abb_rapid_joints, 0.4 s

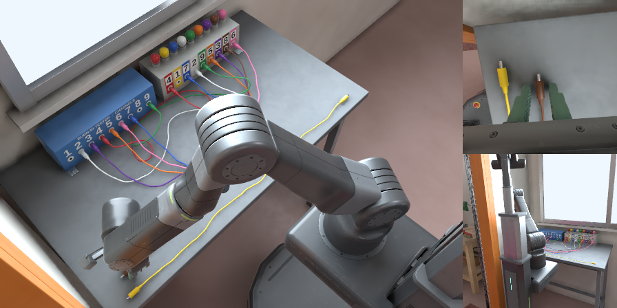R joints -60 51 84 8 37 -37, 378 453 818, 0 17 -99, 100 0 0, 25. Torso joints 443. Base. Camera -32 518 1847, 38 -38 -84, -71 -71 0
MoveAbsJ [-59.6,50.9,83.6,8.4,37.5,-36.7], vmax, fine, tool0;
g_MoveTo 24.6;
Set_torso [443.4];
Set_base [0.0,0.0,0.0];

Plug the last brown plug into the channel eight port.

MoveAbsJ [-59.5,51.3,83.7,8.5,36.8,-37.0], vmax, fine, tool0;
Set_base [0.2,-0.1,0.0];
